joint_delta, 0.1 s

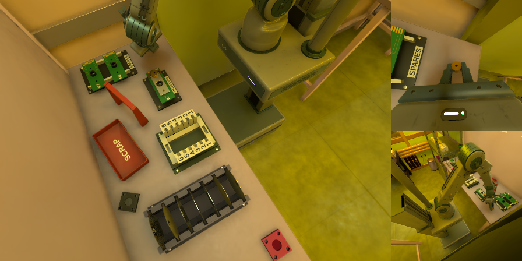R joints 11 31 4 122 -58 48 -70, 449 -187 891, -13 -59 -80, -92 -24 32, 22. Torso joints 506. Base. Camera 546 428 1440, -15 -35 -93, -88 47 -4

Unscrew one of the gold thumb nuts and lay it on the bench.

R414516432539373505763478
